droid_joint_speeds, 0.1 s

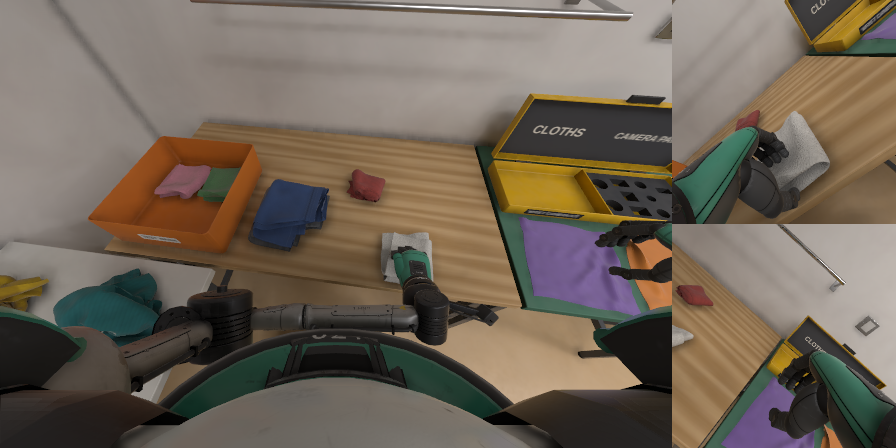R joints 35 137 -85 128 65 17 30, 265 -506 198, 25 0 -97, 97 -1 25, 35, tips 15 22 124, 21 72 126, 4 72 125, -12 72 122, -28 74 109. L joints 29 -2 -88 94 -21 -88 79, 297 -184 28, 19 -2 -98, -97 16 -19, 44, tips 15 -17 124, 21 -77 125, 4 -76 125, -13 -77 122, -28 -79 110. Torso joints 329. Base. Head 0 54. Camera 92 0 572, 54 0 -84, 0 -100 0

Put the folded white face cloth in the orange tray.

[0.00, 0.00, 0.00, 0.00, 0.00, 0.00, 0.00, 0.63, 0.000, 0.000, 0.000, 0.000, 0.000, 0.000, 0.000, 0.000, 0.000, 0.000, 0.000, 0.000, 0.000, 0.000, 0.000, -0.02, 0.00, -0.01, -0.05, -0.02, 0.05, 0.03, 0.54, 0.000, 0.000, 0.000, 0.000, 0.000, 0.000, 0.000, 0.000, 0.000, 0.000, 0.000, 0.000, 0.000, 0.000, 0.000, 0.000, 0.000, 0.000, 0.00, 0.00, 0.00]
